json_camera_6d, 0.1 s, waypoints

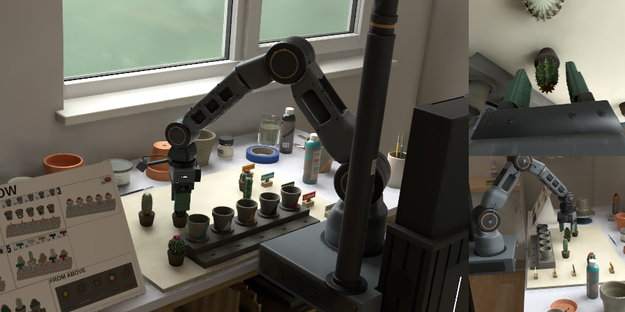R -139 115 1831, -6 93 35, -20 -36 91, 54. Base. Camera 846, 7 -93 -35
{"arm": {"position": [-0.139, 0.115, 1.831], "rotation": [-0.977, 0.016, -0.213, -0.204, -0.357, 0.912], "gripper": 0.054}, "base": [0.000, 0.000, 0.000]}

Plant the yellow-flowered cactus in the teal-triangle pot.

{"arm": {"position": [-0.140, 0.129, 1.836], "rotation": [-0.976, 0.011, -0.217, -0.207, -0.359, 0.910], "gripper": 0.054}, "base": [0.000, 0.000, -0.001]}
